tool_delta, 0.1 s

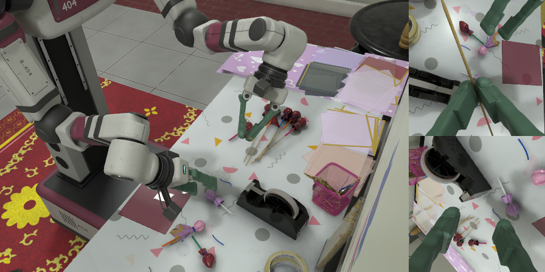R -54 646 521, 57 76 32, -82 53 21, 39. L 50 578 604, -41 81 -42, -91 -37 20, 0. Camera 813, -5 69 72, 100 7 0

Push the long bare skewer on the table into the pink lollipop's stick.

R508503509494506517500 L501493492507499531500
